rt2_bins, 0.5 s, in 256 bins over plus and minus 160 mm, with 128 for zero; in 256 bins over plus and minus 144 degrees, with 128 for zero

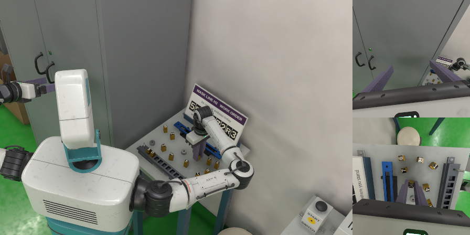R 491 -305 37, 0 -1 -100, -80 60 0, 19. L 392 256 404, 85 -38 -37, -26 -90 34, 128. Base. Camera -614 -406 1405, 68 13 -72, 24 -97 5

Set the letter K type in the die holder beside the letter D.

0 126 135 166 128 128 136 255 128 128 128 128 128 128 0 128 128 128
